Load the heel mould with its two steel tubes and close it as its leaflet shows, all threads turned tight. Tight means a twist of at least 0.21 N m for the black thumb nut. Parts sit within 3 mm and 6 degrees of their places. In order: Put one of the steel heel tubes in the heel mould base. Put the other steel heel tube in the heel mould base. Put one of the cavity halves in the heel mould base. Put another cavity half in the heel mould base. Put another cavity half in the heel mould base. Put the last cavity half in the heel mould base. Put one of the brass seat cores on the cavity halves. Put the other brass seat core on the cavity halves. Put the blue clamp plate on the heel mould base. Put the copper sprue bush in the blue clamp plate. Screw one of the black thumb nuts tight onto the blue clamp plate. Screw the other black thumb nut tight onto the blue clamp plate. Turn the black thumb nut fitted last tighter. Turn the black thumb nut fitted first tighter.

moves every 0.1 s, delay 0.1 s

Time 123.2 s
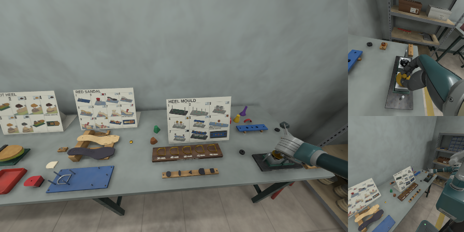C541 R642639334507591541598501482008t514533624i524555626m506557625r490543556l478542551e624558245

R499505499
R499504499
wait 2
Rt502509497i499495498m500496498
Rt500503499i500498499m500499499
Rt500499500i500501500m500501500
Rt500499500i500501500m500501500
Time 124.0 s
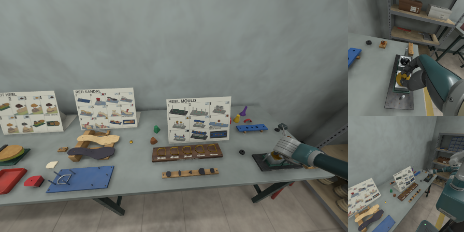C541 R642642334507591540598501482009t515532624i524556626m506557625r490543556l478542551e624558247

Rt500498500i499502500m500502500
R499497499t500498500i500502500m500503500
R499490499t500495500i500507500m500506500r500499501l500499501
R498482500t501492500i500513500m500510501r500500503l500500503
R491477508501496500500t501494500i500511500r500499505l500499504
R482478518500491500500t501497500m500505500r500497505l501498506
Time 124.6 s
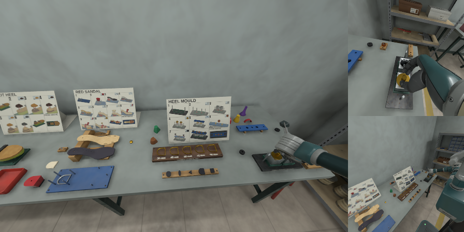C541 R641637334507591541598501482027t515525624i524566626m506567625r490543558l478542553e624558245

R473485529500488499500r500498505l501498503
R469494535501488499500r500499504l500500502
R467499537501488500500l500500502
R467500536501487500500r500500502
R469500533500488500500r500500502
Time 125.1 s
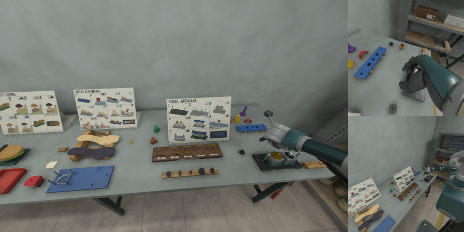C541 R628632349499591542600501501032t515523624i524570626m506569625r490541564l478540557e622557254

R473499529500489500500e492497527
R479499522501492500500e494496521
R485499515501494500500l501499501
R492499507
R497499501
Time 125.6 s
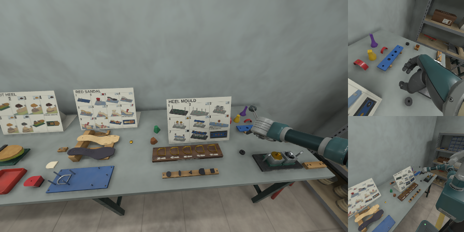C541 R616633364491591541598501519032t515523624i524570626m506569625r490540566l478540559e618556266

hold
hold
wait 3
B500497502
B499493504
B499488506
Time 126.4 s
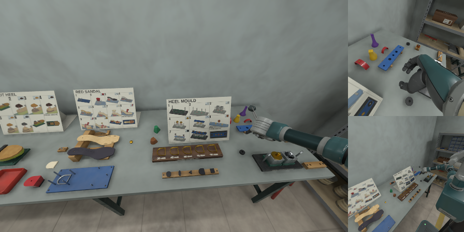C541 R615633364491591541598501520032t515523624i524570626m506569625r490540566l479539560e618556267

B499484508
B499480510
B498477512
B498474514
B498470515
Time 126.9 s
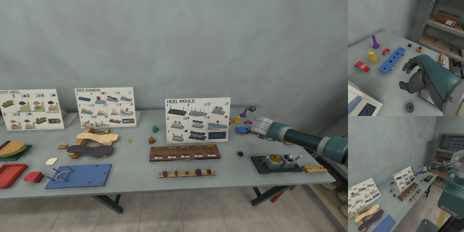C541 R616633364491591541598501520032t515523624i524570626m506569625r490540566l479539560e619556267

B497467517
B497464518
B497462520
B498459521
B497457523
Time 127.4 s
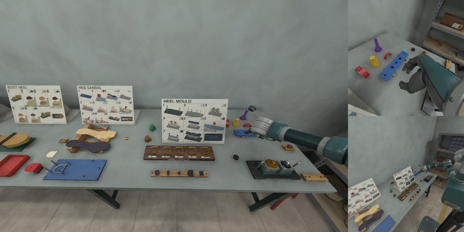C541 R616633364491591541598501520032t515523624i524570626m506569625r490540566l479539560e620556268

B497454524
B497453525
B497451525
B497451525
B497450526
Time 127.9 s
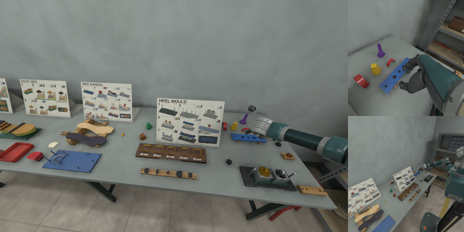C541 R615633364491591541598501520032t515523624i524570626m506569625r490540566l479539560e620556268

B497449526
B497448527
B497449527
B497450526
B497450525
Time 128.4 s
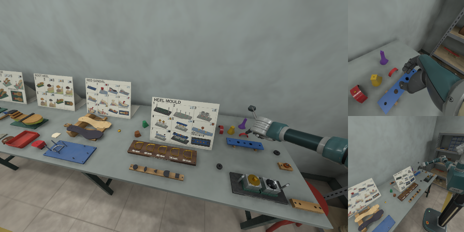C541 R615633364491591541598501520032t515523624i524570626m506569625r490540566l479539560e618556267

B497451525
B497453525
B497455524
B497456523
B497458522
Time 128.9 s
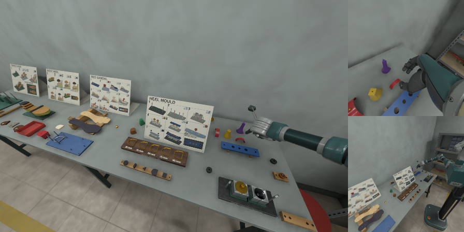C541 R615633364491591541598501520032t515523624i524570626m506569625r490540566l479539560e618556267

B497461520
B497464519
B498466517
B498469516
B498473514
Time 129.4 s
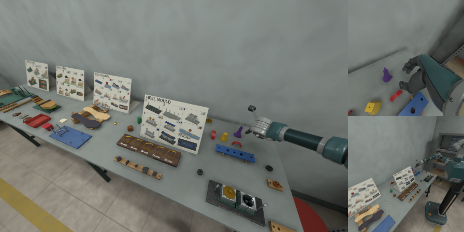C541 R615633364491591541598501520032t515523624i524570626m506569625r490540566l479539560e618556267

B498477512
B498480510
B499484509
B499488507
B499491504
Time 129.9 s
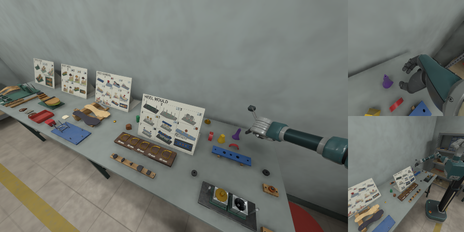C541 R615633364491591541598501520032t515523624i524570626m506569625r490540566l479539560e618556267

hold
hold
hold
hold
hold
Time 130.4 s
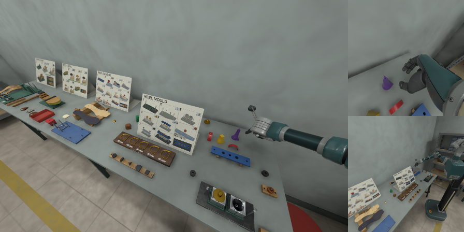C541 R615633364491591541598501520032t515523624i524570626m506569625r490540566l479539560e618556267

hold
R496491502500498500500
R491484508500495500500
R481485519501492500500
R472492529501490500500
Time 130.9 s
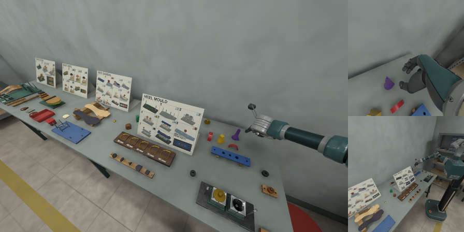C541 R614630366490591541597501523032t515523624i524570626m506569625r490540566l479539560e618555267

R465499536500489499500
R464504538500488499500
R464508538501488500500
R465509537501488500500e476503534
R465510536501488500500e473504534
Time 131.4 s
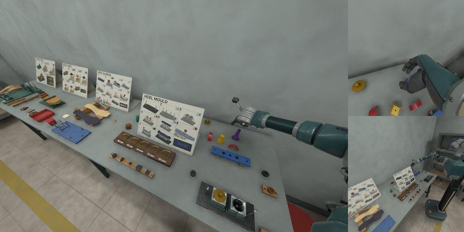C541 R597630384482590539591500542032t515523624i524570626m506569625r490540566l479539560e610555282

R464510537501488500500
R465513536500488500500
R466516536501488500500
R469520532501488500500
R474522527501489500500
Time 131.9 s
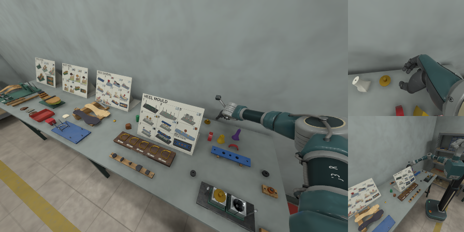C541 R580636403474590534580501559032t515523624i524570626m506569625r490540566l479539560e594559299

R483521517501492500500
R492517508501495500500
R498510501
hold
hold
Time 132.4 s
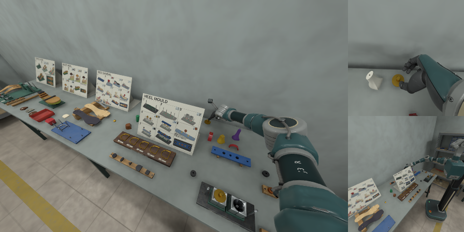C541 R571647413469590530570501571032t515523624i524570626m506569625r490540566l479539560e583568306

hold
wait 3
R500499497
hold
hold
hold
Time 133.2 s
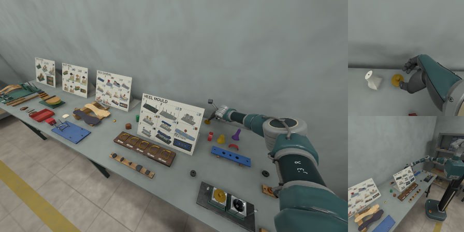C541 R571647413469590531570500571032t515523624i524570626m506569625r490540566l479539560e583568306

R497505500
R495512503
R493518505500499499500
R492519505
R493516504
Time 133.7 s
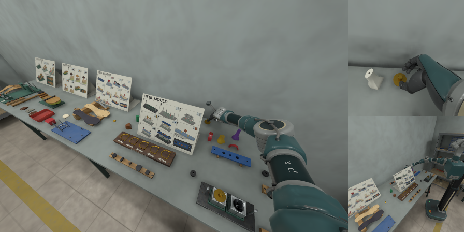C541 R570653415469590530570500572032t515523624i524570626m506569625r490540566l479539560e578572308

R494512503
R496506501
hold
hold
hold
hold
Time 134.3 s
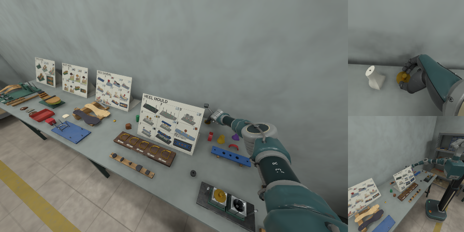C541 R568658417469590531570500572032t515523624i524570626m506569625r490540566l479539560e571578309

hold
R498497497
hold
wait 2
R499499497t500505500i500493499m500496500
R500500497
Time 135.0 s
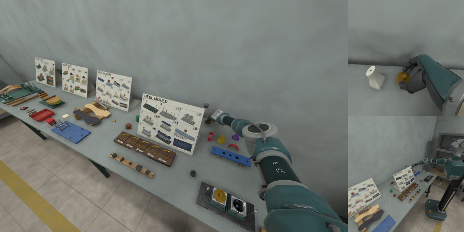C541 R568657417469590531570500572031t515523624i524570626m506569625r490540566l479539560e572577309

Rt500505500i500494500m500496501
Rt500505500i500495500m500496500
Rt500504500i500495500m500495500
Rt500504500i500494500m500495500
Rt500505500i500495500m500495500
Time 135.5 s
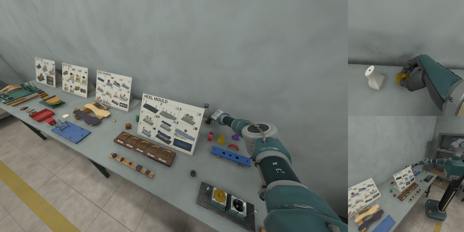C541 R568658417469590531570500572015t515531624i524560625m506562625r490540566l479539560e572577309

Ri500495500m500495500
Rt499500500i499499500m500495500
Rt500503499i499497499m500499499
Rt500509497i499495498m500498498r500500499l500500499
Rt501514496i499494498m500497498r500500497l501500497
Rt501511497i499495498
